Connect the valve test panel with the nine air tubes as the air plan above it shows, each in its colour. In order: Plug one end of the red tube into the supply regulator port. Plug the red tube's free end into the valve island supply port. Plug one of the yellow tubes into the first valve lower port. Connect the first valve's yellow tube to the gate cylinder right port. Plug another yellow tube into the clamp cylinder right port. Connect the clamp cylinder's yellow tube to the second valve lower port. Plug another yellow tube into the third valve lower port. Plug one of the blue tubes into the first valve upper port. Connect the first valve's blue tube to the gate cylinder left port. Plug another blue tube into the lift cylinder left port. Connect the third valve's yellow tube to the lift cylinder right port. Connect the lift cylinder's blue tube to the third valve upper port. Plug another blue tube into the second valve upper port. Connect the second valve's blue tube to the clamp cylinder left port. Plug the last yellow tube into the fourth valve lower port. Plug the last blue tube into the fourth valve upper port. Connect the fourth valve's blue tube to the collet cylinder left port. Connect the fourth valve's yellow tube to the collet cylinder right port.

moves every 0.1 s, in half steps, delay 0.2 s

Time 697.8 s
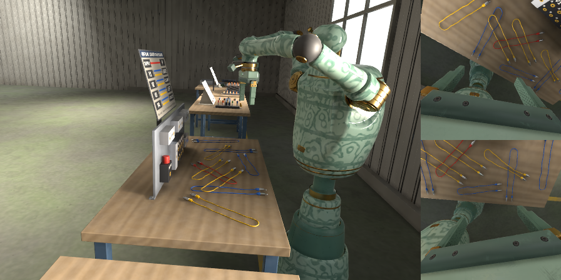C516 R551547666500600499475501597110e617480696 L538554571500600501475499597110e578499511

hold
R500504500 L500504500
R500516500e498516500 L500516500e498516500
R500532500e498536500 L500532500e497530497
R498544500e497548503 L498546498e493542496
R498552500e494552509 L498552500e491546494
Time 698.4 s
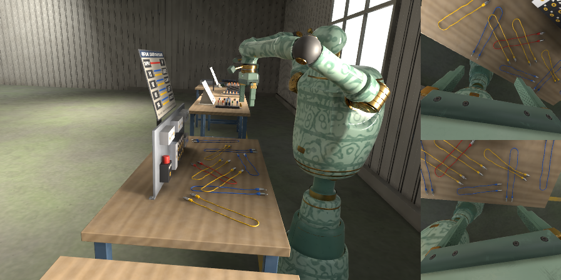C516 R551550666500600499475501597110e616482696 L538557571500600501475499597110e578501511

R500548498e494550507 L500546500e491542496
R502538500e497548505 L502538500e493538496
R502538500e496550507 L502538500e493538496
R502536498e496550507 L502538500e493536496
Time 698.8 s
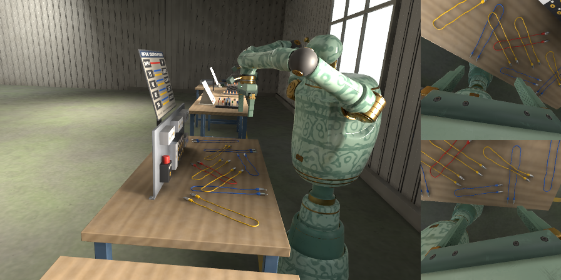C516 R551561666500600500475501597110e615493697 L537568571500600501475499597110e576510510

R502534500e496552509 L500534500e493534496
R502536500e493560515 L502534498e493536494
R502534500e491568521 L502532498e493534494
R502522500e498552508 L502522500e497528497
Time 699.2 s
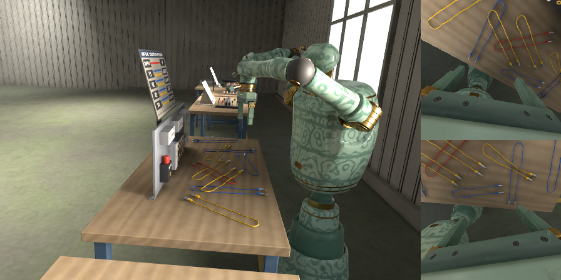C516 R551569666500600500475501597110e615504699 L537576571500600501475499597110e574518509

Re498534508
L502498498
hold
L502502500
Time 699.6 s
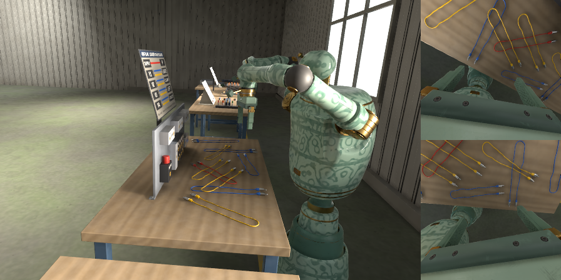C516 R551573666500600499475501597110e614516702 L538580571500600501475499597110e573524508

hold
R498502498
R493508492499496504500
R485520484498492508500
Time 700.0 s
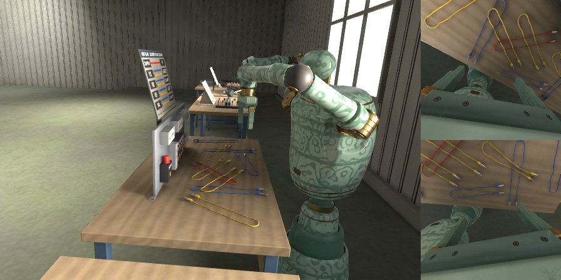C516 R551573666500600500475501597110e614516703 L538580571500600501475499597110e574524508

R470536471497488514500
R458548460494482519500e450550532
R449556452491478523500e439566536
R446560449491478525500e434572531
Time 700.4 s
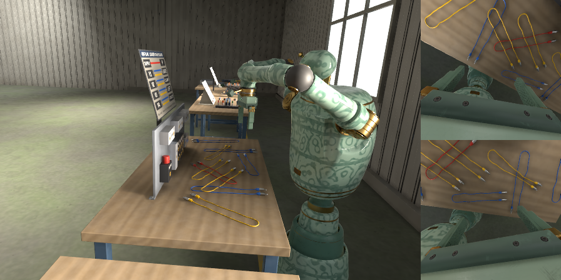C516 R546579661493600498468500595110e609519705 L538580571500600501475499597110e574524508

R444562447489476524500
R446560445487476524500
R450554448487478522500
R457548452487480520500
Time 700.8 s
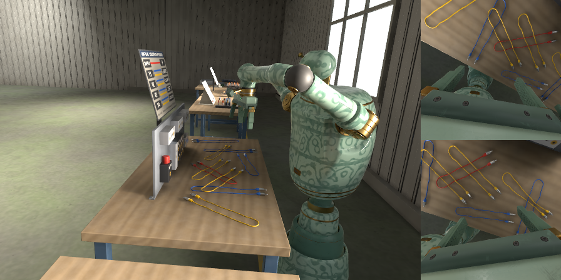C516 R534593650478597488452500588110e595534712 L538580571500600501475499597110e574524508

R469534465490486516500
R480520477494492511500
R490508488
R497502495
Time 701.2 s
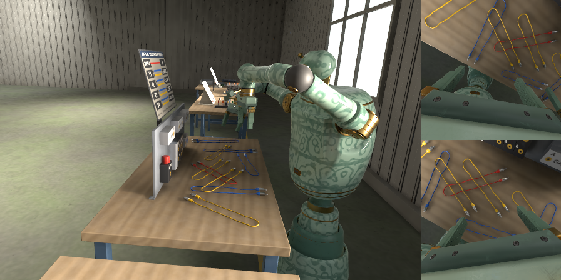C516 R526602642468592477442500582110e585549714 L538580571500600501475499597110e574524508

hold
hold
B500499498
B498494489
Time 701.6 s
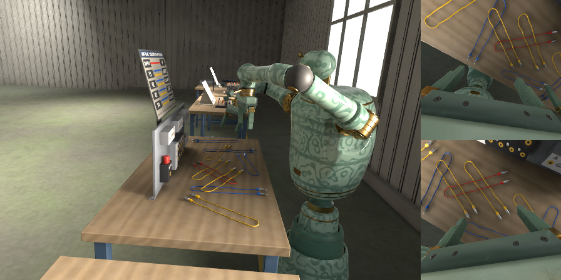C516 R525603641467591476442500581110e584550713 L538580571500600501475499597110e574524508

B495486473
B493477457
B491471445
B489468438
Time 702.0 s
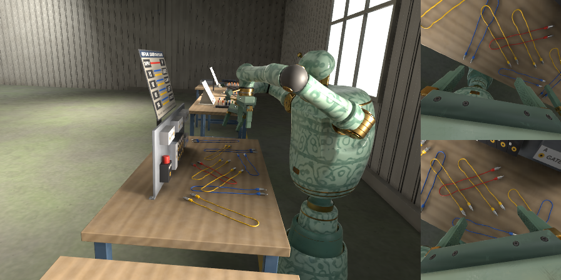C516 R528603651466591479446500584110e590550719 L537580581500600501481499598110e571524514

B488468439
B490472445
B492478456
B495485473
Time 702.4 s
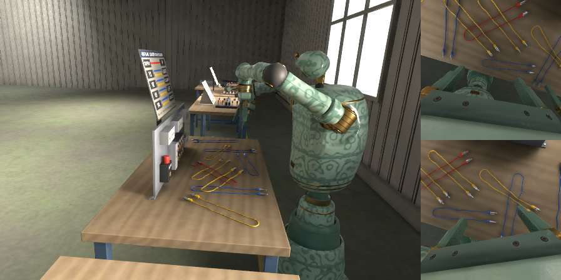C516 R544603686462591485462500593110e615550740 L540580615500600500499500600110e561524541

hold
hold
hold
hold
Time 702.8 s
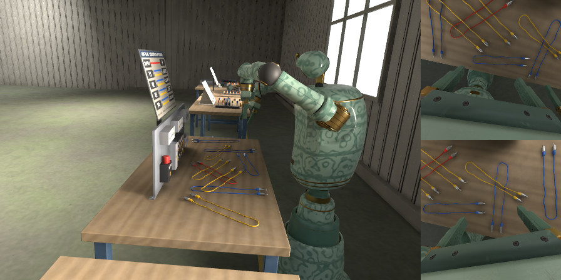C516 R551603697461591487469500595110e630550748 L543580627500600500506500600110e558524556

hold
hold
hold
hold
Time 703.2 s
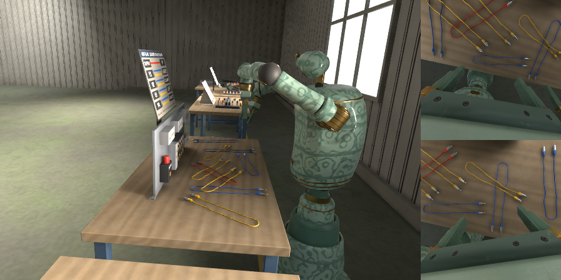C516 R551603697461591487469500595110e630550748 L543580627500600501506499600110e558524556

hold
hold
hold
L504500501502498498500
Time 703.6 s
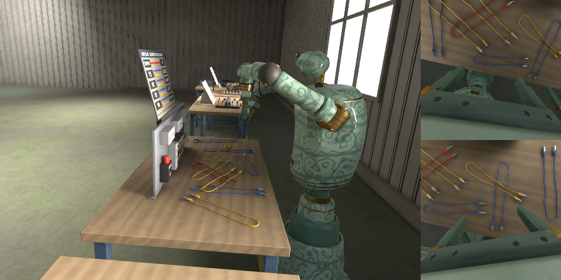C516 R551603697461591487469500595110e630550748 L543580627500600501506499600110e558524555

L507498504508494493500e498502489
L511498506512490490500e500500484
L515496507517488487500e499500477
L518494510522484484500e498502471
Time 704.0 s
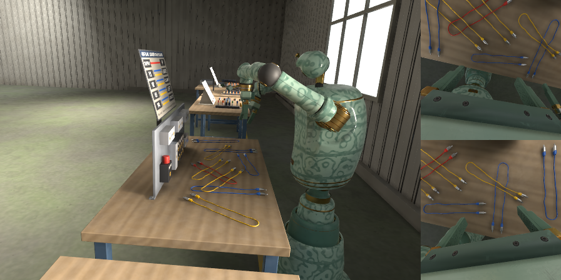C516 R551603697461591487469500595110e630550748 L544580627503600505502495600110e557524554

L521490515525478479500e497506467
L525484518528472473500e496510460
L524474522534468468500e498510454
L524464524537462463500e499512449
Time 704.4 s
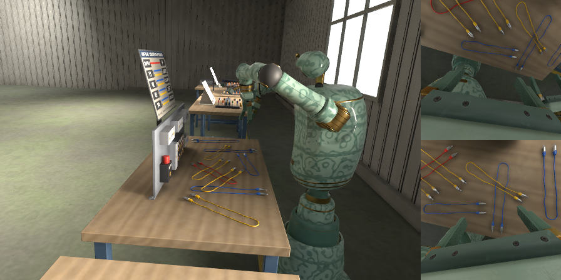C516 R551603697461591487469500595110e630550748 L548579630514596523486479597110e557525549

L522454523538456455500e500514443
L515442524540450449500e503516439
L506430522541444443500e506520434
L491418514543440436500e509524430
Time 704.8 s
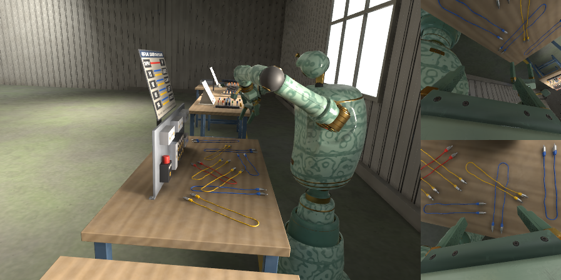C516 R551603697461591487469500595110e630550748 L552572635528582550455465582110e557527538

L474408505544436428500e514524427
L455406492542434421500e517524430
L435410478542430413500e522526429
L417420459543430407500e526530426
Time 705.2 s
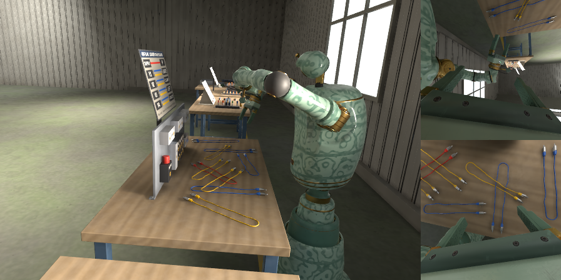C516 R551603697461591487469500595110e630550748 L550554638528546584412478541110e559531524

L401434437544428401500e530532429
L392456415543430399500
L390484396543430397500
L395514383543430395500
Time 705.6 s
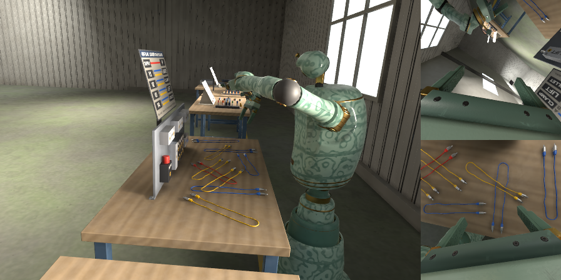C516 R551603697461591487469500595110e630550748 L529536627489504599414550488110e565536509

L407542371541432394500
L425568363541432396500e549532445
L450590362538434400500e548538451
L476606364535436403500e551536454
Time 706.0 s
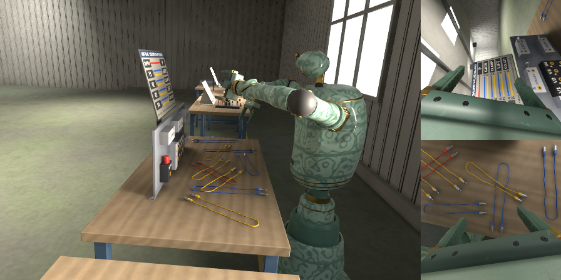C516 R551603697461591487469500595110e630550748 L507541600441503580486598486110e574543494

L502616369535436407500
L529618377531438413500
L549614388529440416500
L565604400525442422500
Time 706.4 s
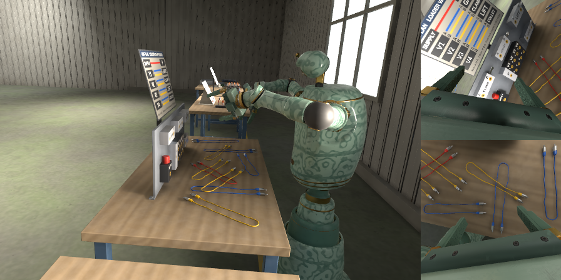C516 R551603697461591487469500595110e630550748 L504565571422536551553581524110e586551484

L575594412522444429500
L580582423518448436500
L582568436514452444500
L577554447511458451500
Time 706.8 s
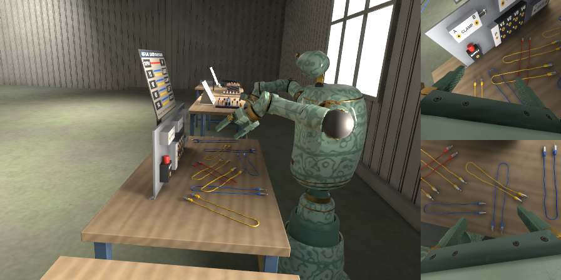C516 R551603697461591487469500595110e630550748 L519587550435569530568536564110e598556477

L571542456509464459500
L561532466505472466500
L549524474504478474500
L537516481502482480500
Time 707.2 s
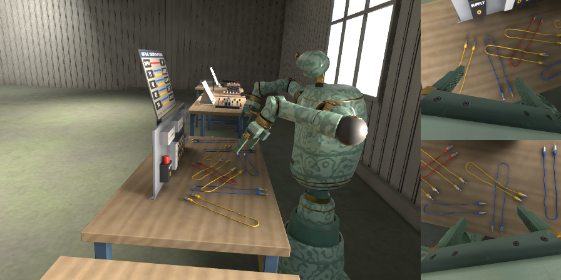C516 R551603697461591487469500595110e630550748 L535599539454586521553508585110e608560474

L525510489501488486500
L511504494
hold
L502500500
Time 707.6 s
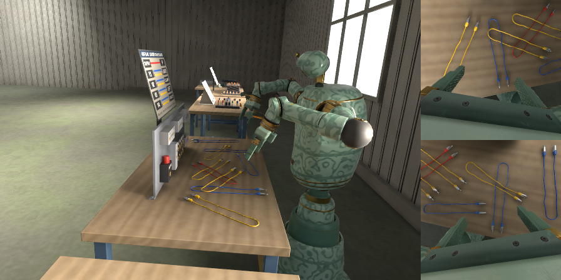C516 R551603697461591487469500595110e630550748 L542602535463591518543500590110e612562473

hold
hold
L493504513500500500483
L483510529502502500467
L473516549502506502500
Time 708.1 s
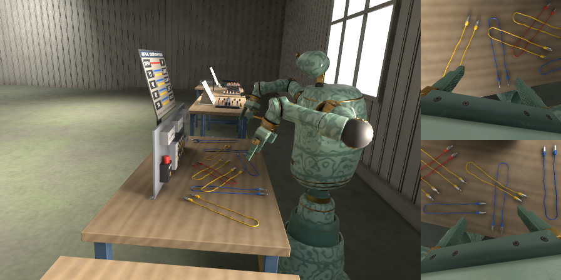C516 R551603697461591487469500595110e630550748 L542602535463591518543500590110e612562473

L462524570501510504484
L457528583503512505500e411492532
L454530588505512505483
L452530588505510507500
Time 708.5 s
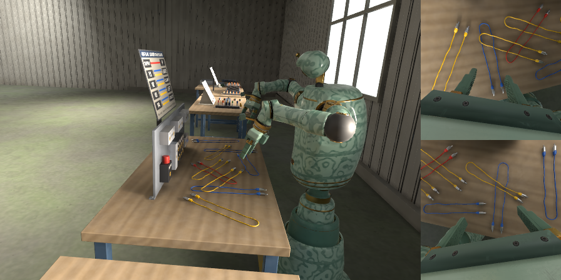C516 R551603697461591488469500595110e630550748 L535607548463591520548500588061e600558476

L452528590503510507483
L454528590503512505500
L454528590505512505500
L454530588505512507500
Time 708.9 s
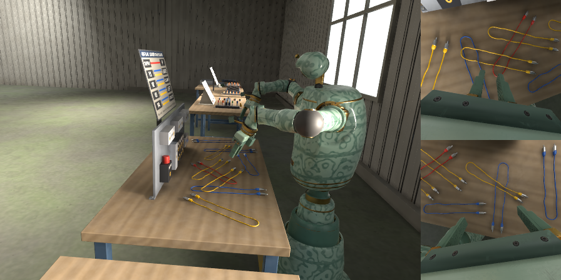C516 R551603697461591487469500595110e630551748 L525614567462589525555500584027e579558487

L454530590505512507500
L454530590505512505500
L452530590505510505500
L452530588505510505500
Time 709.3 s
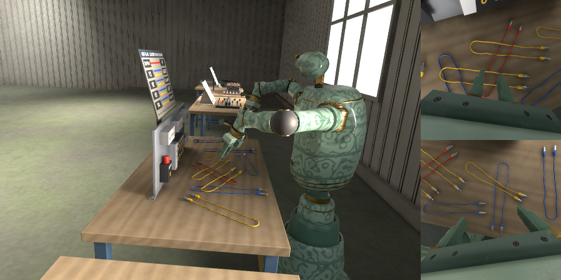C516 R551603697461591488469500595110e630550748 L514621587461587531562500578027e564561502

L454528588505512507500
L454528590505512507500
L452528590505512505500
L452528588505510505500e481528586
